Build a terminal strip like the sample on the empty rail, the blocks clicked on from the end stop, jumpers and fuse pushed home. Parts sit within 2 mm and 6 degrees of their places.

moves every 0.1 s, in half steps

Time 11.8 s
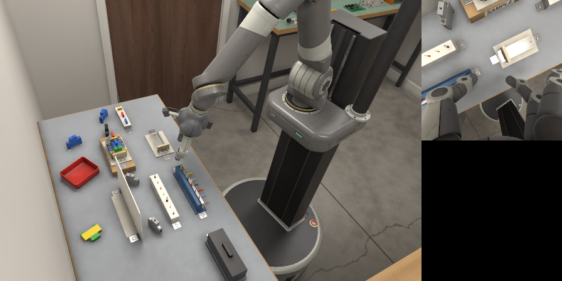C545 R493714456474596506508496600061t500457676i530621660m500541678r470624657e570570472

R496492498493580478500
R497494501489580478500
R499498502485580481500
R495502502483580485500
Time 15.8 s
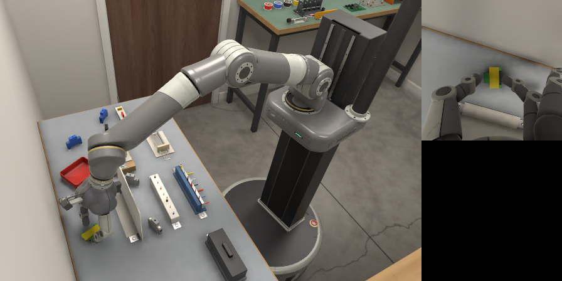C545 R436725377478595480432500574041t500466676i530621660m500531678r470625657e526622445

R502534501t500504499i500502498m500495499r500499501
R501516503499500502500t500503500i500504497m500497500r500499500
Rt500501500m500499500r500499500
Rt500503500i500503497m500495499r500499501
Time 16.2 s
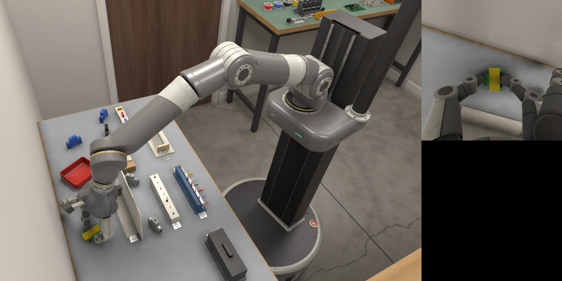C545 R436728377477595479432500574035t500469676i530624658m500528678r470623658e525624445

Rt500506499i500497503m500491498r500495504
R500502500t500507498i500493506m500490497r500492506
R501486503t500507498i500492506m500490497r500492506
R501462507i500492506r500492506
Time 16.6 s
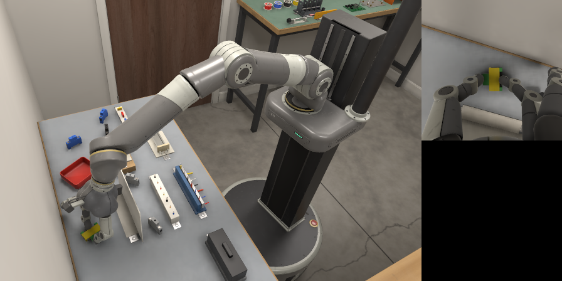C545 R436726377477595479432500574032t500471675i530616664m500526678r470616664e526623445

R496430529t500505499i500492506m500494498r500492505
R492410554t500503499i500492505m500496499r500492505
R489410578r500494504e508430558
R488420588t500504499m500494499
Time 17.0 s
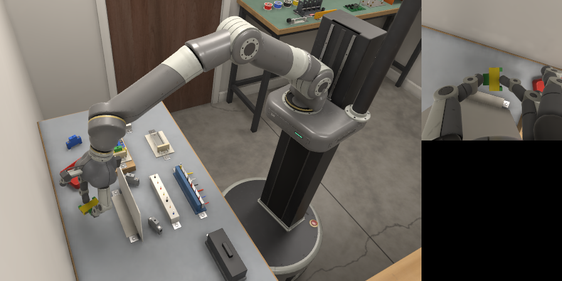C545 R434708391476595479433500574033t500470676i530607670m500526678r470607670e528610453

R488430597t500505499i500496502m500493498r500496503
R491442605i500494503m500492498r500495503
R491454613t500506499i500492504m500491498r500493504
R492464615t500507498i500493504m500490497r500494503
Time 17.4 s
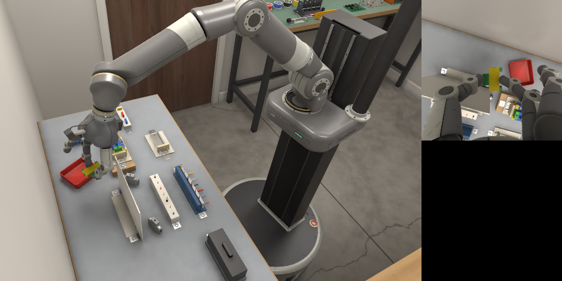C545 R432696414477595479432500574032t500471676i530601673m500526678r470601673e531597467

R493476618t500506499i500494503m500492498r500494503
R497486620501504498500t500505499m500493498
R501498620501508498500t500503499i500502499m500496499r500501499
R506508620501510498500i500507497r500507496
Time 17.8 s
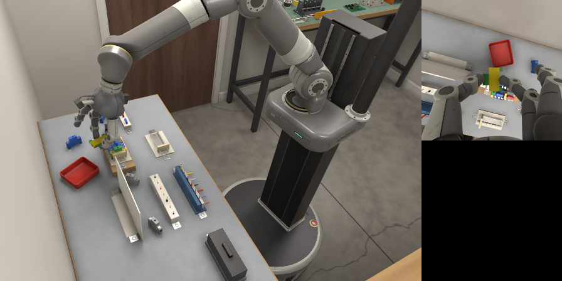C545 R432694441476595480435500576032t500470676i530598675m500526678r470598675e534590480

R511518618500510500500i500509495r500509495
R514524617500512500500i500508496m500496499r500508496
R519530616501514498500i500506497r500506497
R524536611501514498500
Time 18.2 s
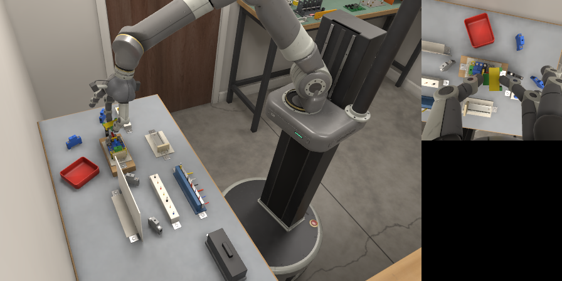C545 R435700467475595482443500582033t500470676i530608670m500526678r470608670e538585491

R530542608503512499500e509490548
R535546606503512499500e509492548
R542550602500514500500e509494543
R546552598500514500500i500501499r500501499
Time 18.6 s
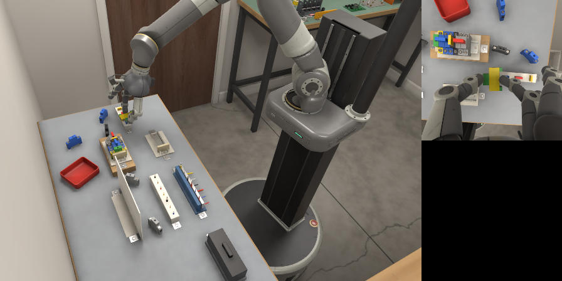C545 R444710490473595485451500587033t500470676i530609669m500526678r470609669e540584501

R551554594500512500500
R554554587500512500500
R550552569501508498500
R541548548501506498500
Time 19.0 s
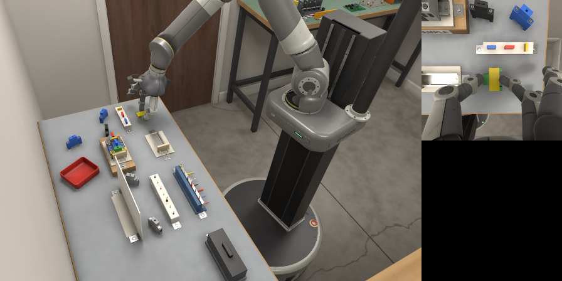C545 R455722507472595487458500591033t500470676i530610668m500526678r470609668e541584510

R522542523
R508534506
R500518500
hold
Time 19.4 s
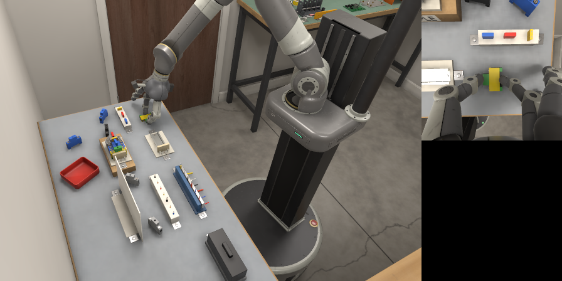C545 R456728509472595487459500591033t500471676i530610668m500526678r470610668e539586513

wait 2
Rt500501500m500498500
Rt500500501m500499500
Rt500498500m500501500
R500502500t500497500m500503500
Rt500496500m500504500
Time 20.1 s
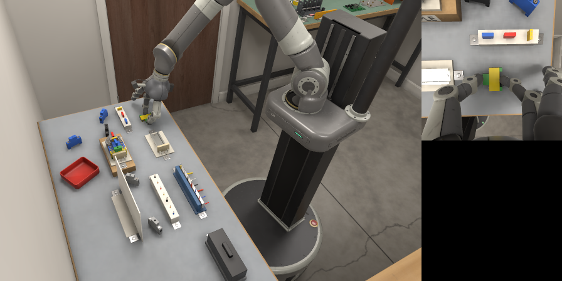C545 R457728509472595488459500591036t500469676i530610668m500528678r470610668e539586513

Rt500495500i500504497m500506500r500504497
Rt500494500i500509493r500509493
Rt500495500i500511492r500511492
Rt500496500i500509493
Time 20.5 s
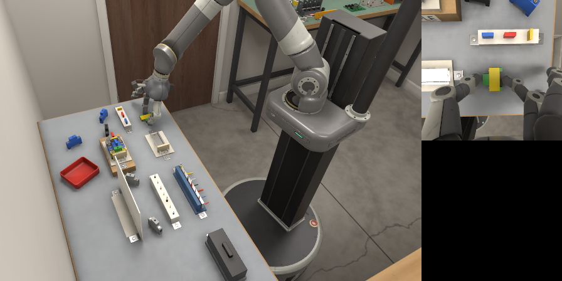C545 R457728509473595488459500591046t500464676i530617663m500533678r470617663e539586513

Rt500497500i500507495r500506496
Rr500504497
R500498500
R500488500499502502500i500501499r500501499
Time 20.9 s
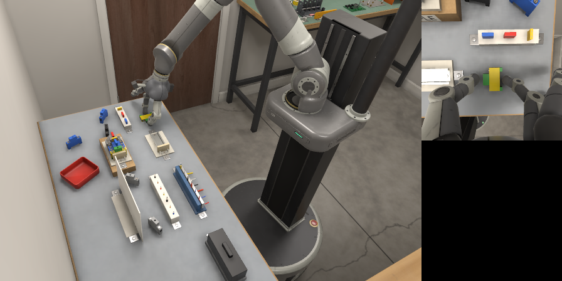C545 R457728509473595488459500591049t500461676i530624657m500533678r470623658e539586513

R500476500t500501499m500498499
R501472498500520504500t500501500m500499500
R502480496498550508500t500498500m500503500
R503488495497562510500t500495500m500507500
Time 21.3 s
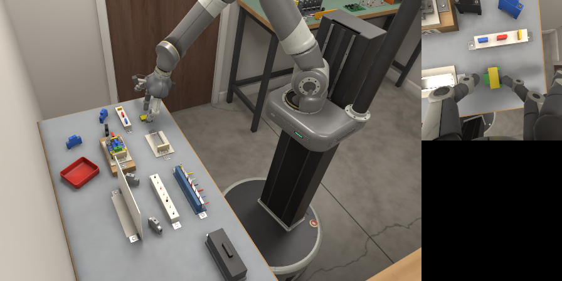C545 R457723509467594492477500597048t500462676i530625657m500533678r470623659e543582508

R502492496500556509500t500495500m500508500e508488437
R501494498503548508500t500496500m500506500e506494436
R501496498503546508500
R500496496501544507500
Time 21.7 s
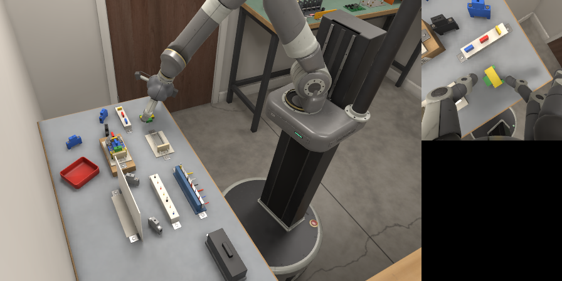C545 R457721509461592507516500599060t500457676i530625657m500541678r470623659e544580493

R500496496504542506500e502506418
R501496498504540506500
R501496498504540506500
R500496496504540506500
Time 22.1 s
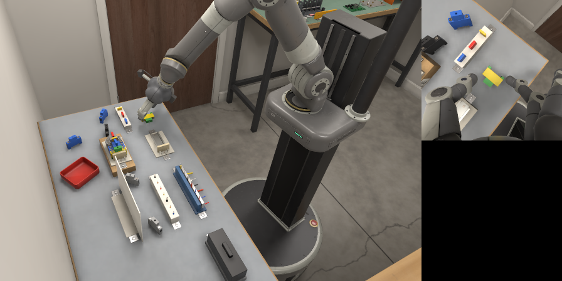C545 R457720509460590520546500589061t500457676i530625657m500541678r470623659e545582476

R498496495506542505500
R498496495507544504500
R497496492506544505500
R498498495506542505500
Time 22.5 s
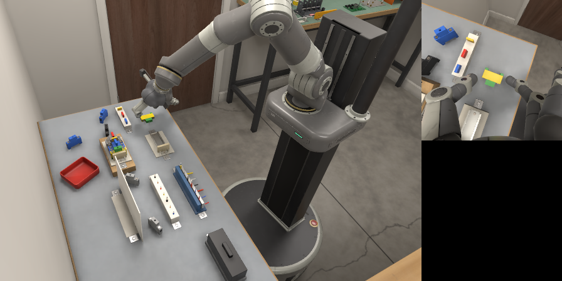C545 R457719508466587535572500569061t500457676i530625657m500541678r470623659e546591453

R496498498507542504500
R496498498507538504500
R496500498505524503500e498538461
hold
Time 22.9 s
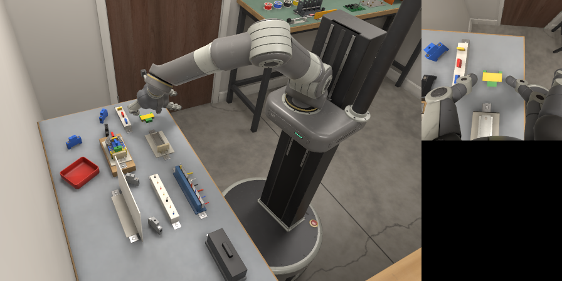C545 R456719507474585547588500548061t500457676i530625657m500541678r470623659e546603439

hold
hold
R503526499
R502550501t500504500m500496500
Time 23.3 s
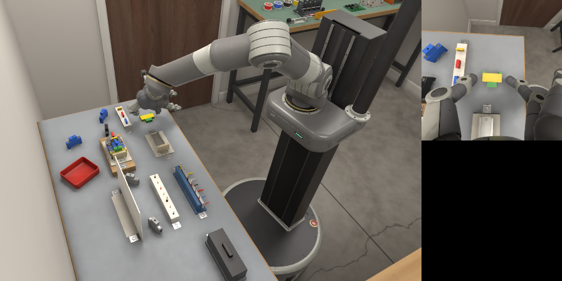C545 R457721508474585547588500548061t500457676i530625657m500541678r470623659e545604438

R501548503t500507500m500494500
R500532500500502500500t500503500i500498502m500495499r500501499
R503516499t500502500i500499500m500497500r500502498
Rt500505500i500500499m500495500
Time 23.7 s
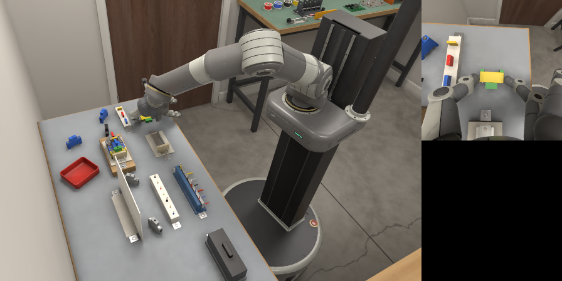C545 R457728508475584547588500547052t500461675i530624658m500536678r470622659e542609437

Ri500501499m500501500
Rt500502500i500501500m500497500r500502498
R502504501499500497500t500504499i500497503m500492498r500499500
R502492501497500496500t500505499i500493506m500489498r500495504
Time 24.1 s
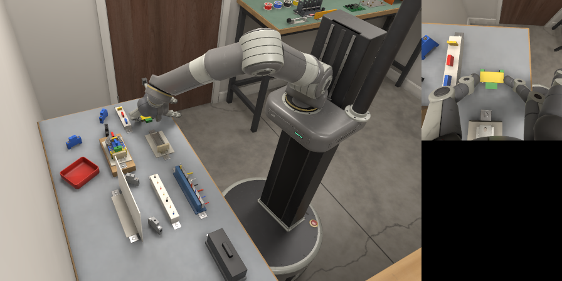C545 R456728508475585547588500547050t500462676i530624657m500535678r470621661e541608438

R502480501492500494500t500506499i500493506r500493506
R504472505474500484500t500508498i500492506m500490498r500494505e486446571
R508474506455500474500i500492506r500495503e468440610
R506478505445500472500i500492506r500496503e460458612
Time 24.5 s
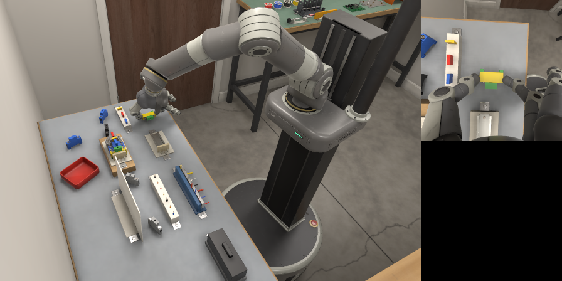C545 R458724508485594530588499547048t500463675i530615665m500534678r470610669e539599451

R505482503445498472500t500507499i500492505r500498501e456484599
R507484499447498473500i500492505e451500599
R509488500445500472500i500492505
R510492503443500471500i500492505r500497502
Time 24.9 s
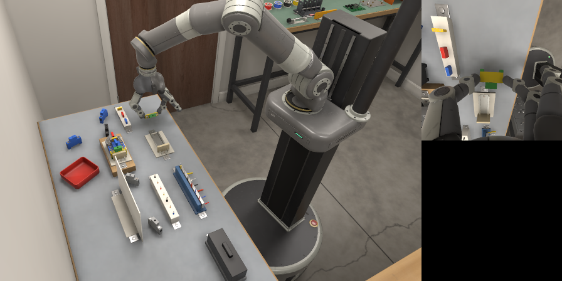C545 R460721507505599491588499547048t500463676i530605671m500534678r470608670e529598472

R511496501443498471500i500493504r500495503
R510502498442498468500
R510510498439500466500
R510516498438502468500r500498501
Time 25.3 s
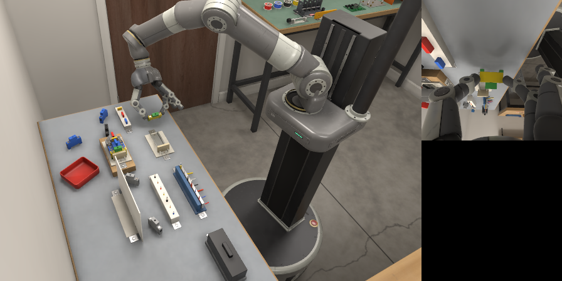C545 R463721506528583452588499548048t500463676i530599675m500534678r470603673e516611496

R511514501448502473500
R510510503464500482500
R506506501480500492500i500499500r500498501
hold
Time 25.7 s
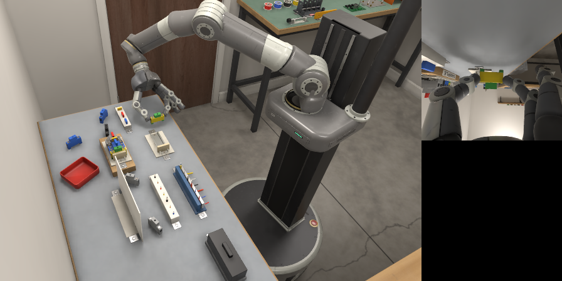C545 R465723506538562431588500548048t500463676i530598675m500534678r470602674e510625512

R501500498
Ri500498501r500498501
hold
hold
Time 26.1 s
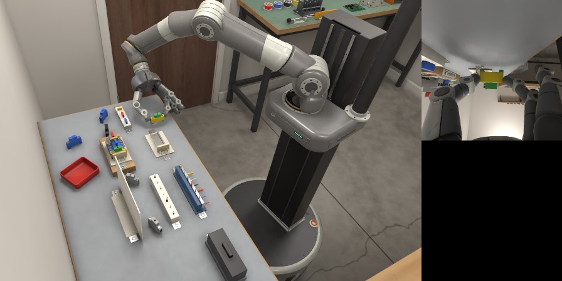C545 R465723506538561431588500548048t500463676i530596676m500534678r470600675e510626513

R502506501
R503516499
R503518499
R500514500
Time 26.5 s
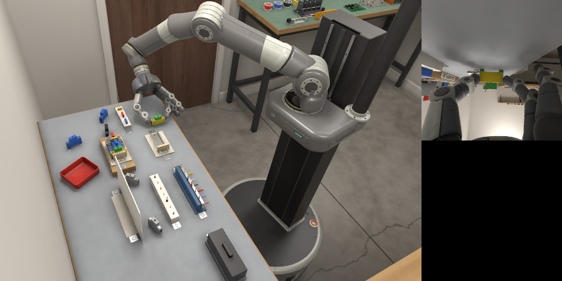C545 R465726506538561431588500548048t500463676i530595676m500534678r470599675e510627513

R499508502
R499506502
hold
hold
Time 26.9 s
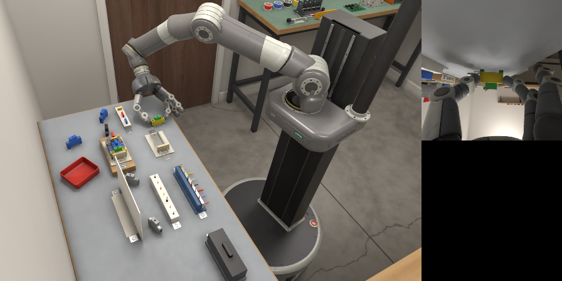C545 R465726506538561431588500548048t500463676i530595677m500534678r470598675e509628513

Ri500499500m500491499r500499500
Rt500503499m500496499
Rt500499500i500501500m500501500r500501500
Rt500498500i500501500m500502500r500501500
Rt500497500m500503500
Rt500496500m500504500
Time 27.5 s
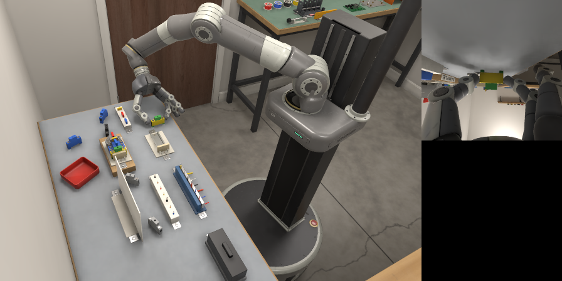C545 R465727506538561431588500548053t500460676i530596676m500537678r470600675e509628513

Rt500494500i500511494m500506500r500509494
R500500500i500517490r500514491
Rt500497500i500517490r500515490
Ri500516489r500516489
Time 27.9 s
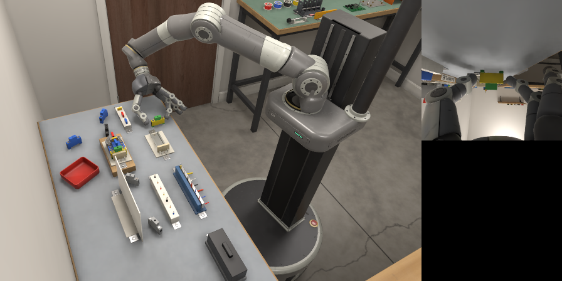C545 R465727506538561431588500548063t500456676i530613667m500542678r470614666e509628513

Ri500513490r500512491
Ri500509492
R500498500i500505495r500504497
R500486500
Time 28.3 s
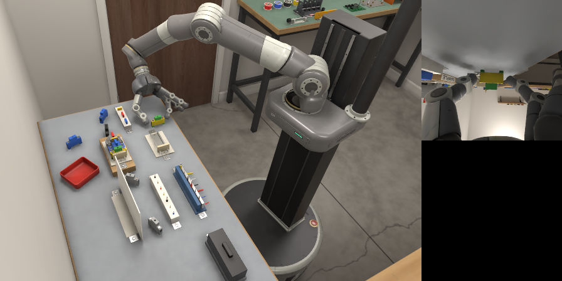C545 R465726506538561431588500548063t500456676i530623658m500542678r470624658e509628513

R500472500i500502499
R501464498512500506500r500502498
R502464496528500515500t500501500m500499500r500502498
R504466493541498521500
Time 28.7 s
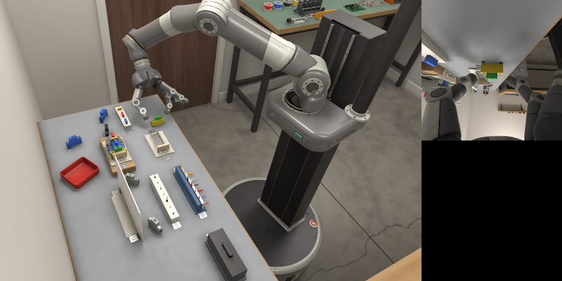C545 R465719506533573440588500548063t500456676i530625657m500542678r470623659e513618506

R506472492552498527500
R505476491554500530500r500503497
R506480488552500529500
R509488487552498527500e576428409
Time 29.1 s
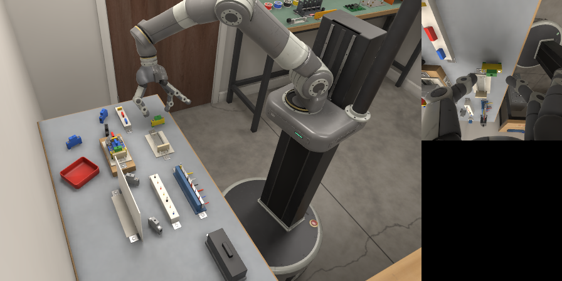C545 R466715504514595473588500548062t500456676i530625657m500542678r470622659e526598483

R509494487548498525500e577438429
R507494486541500521500e563458438
R502494488530500516500
R499498493
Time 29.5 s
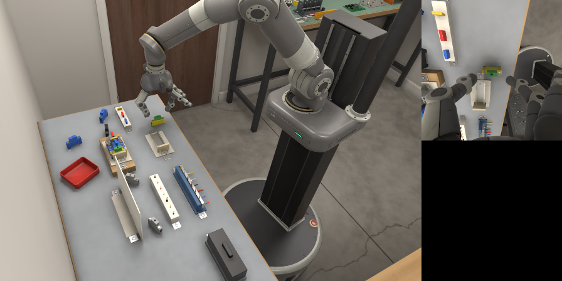C545 R467714502500600499587501548062t500456676i530625657m500541678r470622659e540588470

R499502497506500501500
R499500502
hold
hold
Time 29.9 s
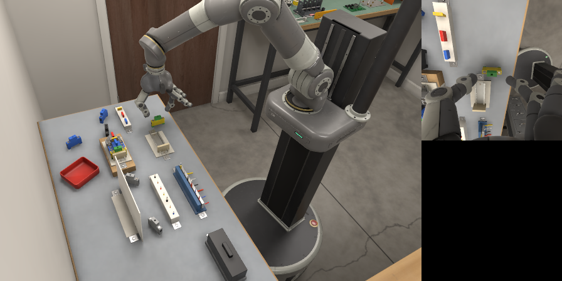C545 R467714502500600500588500548062t500456676i530625657m500541678r470622659e540588468

R500522500500498500500
R503544499
R503548499
R500538500t500504500m500496500r500502498
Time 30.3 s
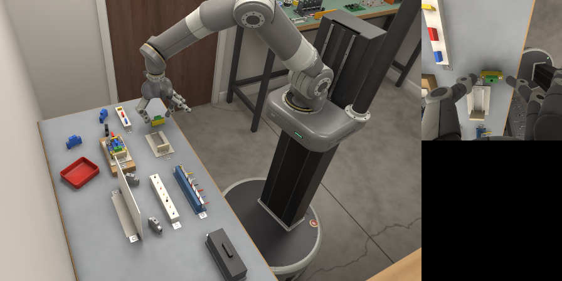C545 R467722502500600500587500549062t500456676i530625657m500541678r470622659e537591468

R501528498t500511500m500489500
R500520500t500508499i500499501m500488498r500501499
R500510500t500502500i500500499m500498500r500503497
Rt500509498i500499501m500486497r500502498
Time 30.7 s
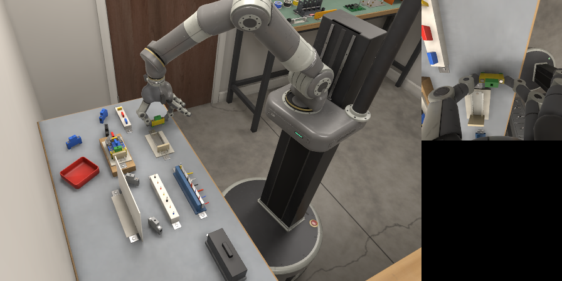C545 R467726502500600500587500549051t500462676i530624658m500536677r470621660e535593468

Rt500522494i500495504m500467489r500499501
Rt500533488i500493506m500452478r500495504
R502500501i500493506m500452479r500493505
R502486501t500533488i500492506m500452478r500492506
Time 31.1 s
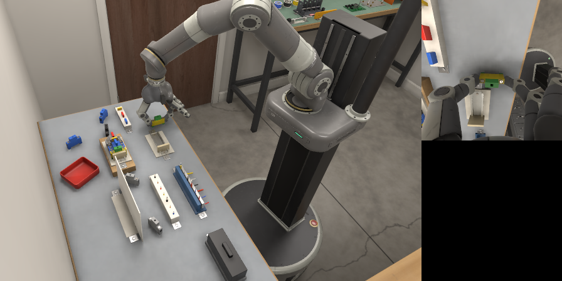C545 R467725502500600500587500549047t500464675i530617663m500534677r470614666e535593468

R502472496i500492506r500492505
R503460477i500492506r500492505
R507460452i500492505r500493505
R514476424r500492504
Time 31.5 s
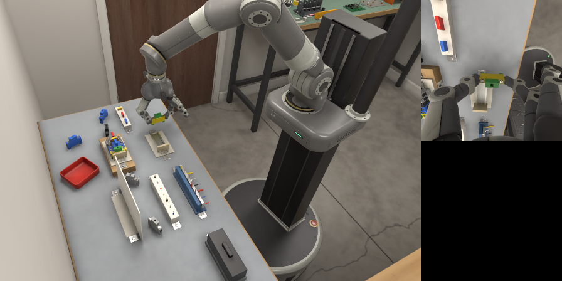C545 R468717495500600500587500549047t500464675i530607671m500534677r470606671e540589466

R520492405500502500500r500495503
R524504397i500495503r500499500
R524510405i500494503r500497501
R520510431498502499500
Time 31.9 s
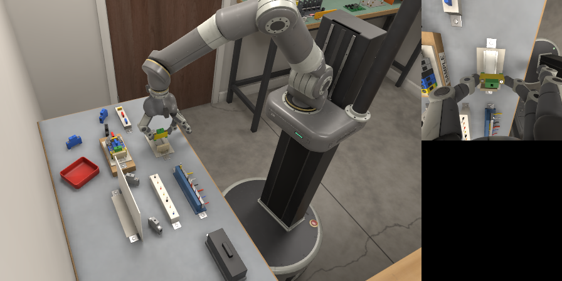C545 R473719473500600500588500548047t500464675i530601674m500534677r470600674e548588456

R513506457
R506502480i500496501r500496502
hold
Ri500496501r500497501
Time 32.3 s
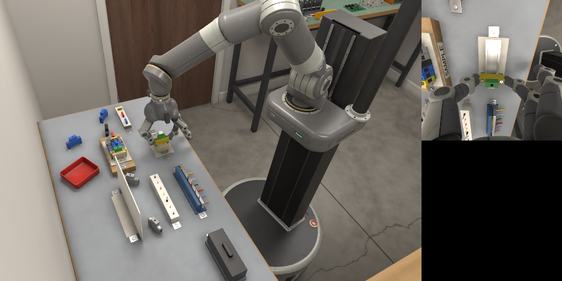C545 R475719469500600500588500547047t500464675i530596675m500534677r470596676e550588453

hold
R500500500
R503504495
R505510491503500499500
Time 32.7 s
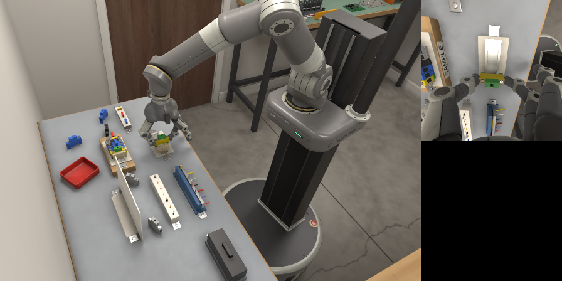C545 R475720469500600500588500547047t500464675i530594676m500534677r470595676e550588453

R504514493
R502516496
R501518498
R500518500
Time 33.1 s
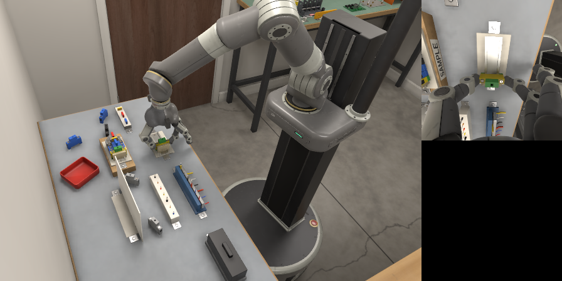C545 R475724468501600501588499547047t500464675i530594676m500534677r470595676e549590451

R500518500
R502520501
R502524501
R502526501
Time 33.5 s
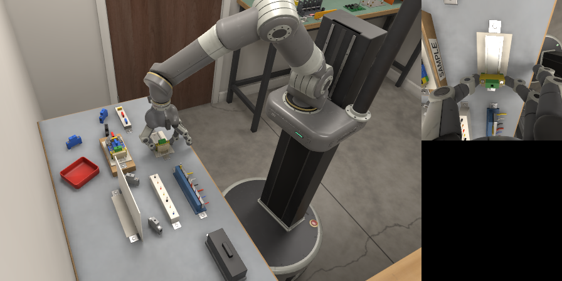C545 R475724468500600501588500547047t500465674i530594676m500535676r470595676e548591451

R501514503
R501504503e498498508
R501502503
hold
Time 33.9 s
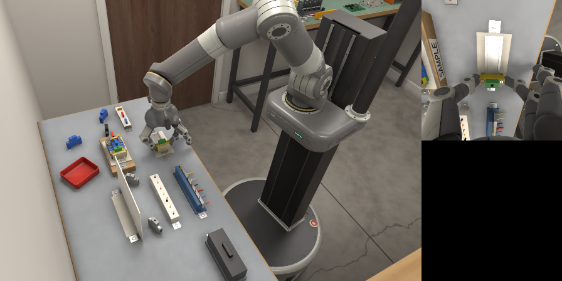C545 R475724468500600501588499547047t500465675i530594676m500534677r470595676e548590452

hold
R499502502t500517496m500474493
R499498502t500500499m500499500
Rt500499500m500501500
R500494500t500498500m500502500
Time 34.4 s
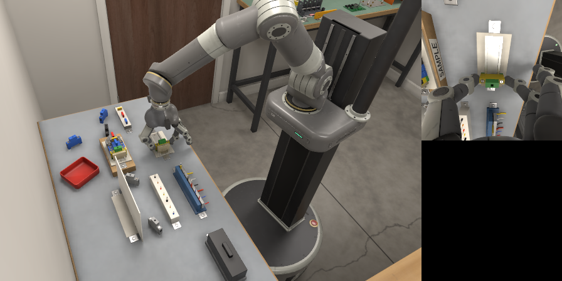C545 R475724468501600501588499547051t500462675i530594676m500537677r470595676e548590452

R502478501t500497500m500502500
R498464504500498500500t500497500i500502499m500503500r500502499
R488454514500492500500t500497500i500504498r500504498
R473452527500482500500t500497500i500514493r500515492
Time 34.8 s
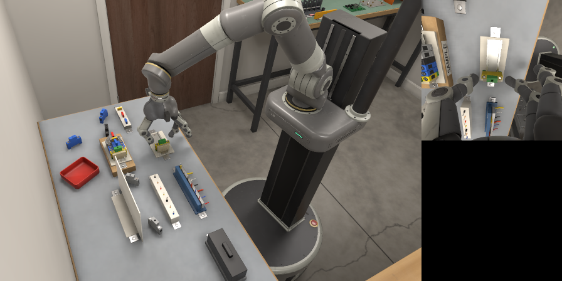C545 R473715470500600501586499551057t500459675i530597675m500540677r470598675e551587454

R446460544500468500500t500497501i500522488m500502501r500520488
R421472558500456500500i500520488r500519488
R403486562498450499500i500514490r500515489
R398496558498448499500i500509493r500510493
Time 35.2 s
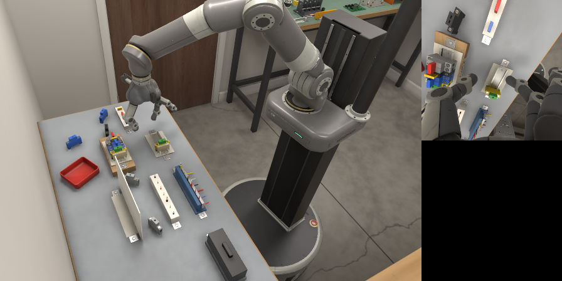C545 R455710482501600501563499577062t500457676i530619661m500541678r470620661e541590463

R396502554499446502500i500506495
R396506550499446502500r500503498
R395506551499450502500i500501499
R396508552499458502500i500503497
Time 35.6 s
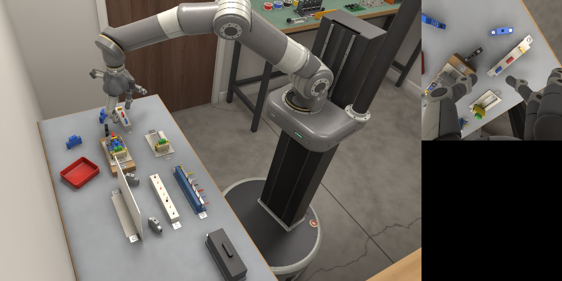C545 R432711494501600501529499596062t500457676i530622659m500541678r470624658e524603474

R405510550499470502500
R413512547499482502500r500501499
R431514539498492504500
R454516528r500502498
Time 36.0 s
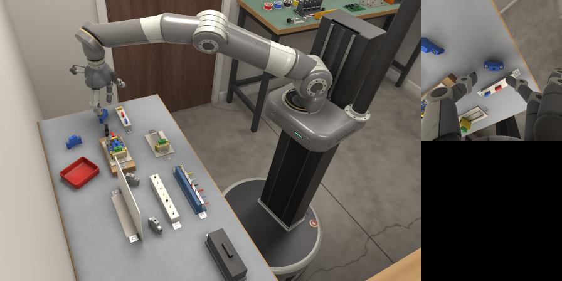C545 R415714504501600500517500599062t500457676i530622659m500541678r470623659e511622486

R475510514499500502500
hold
R498500499
hold
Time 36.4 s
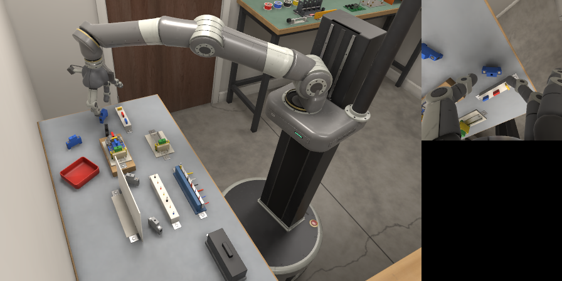C545 R413714505501600500517500599062t500457676i530622659m500541678r470623659e508627488

hold
R500522500
R500550500t500501500i500502498m500498500r500502498
R500556500t500510500m500490500
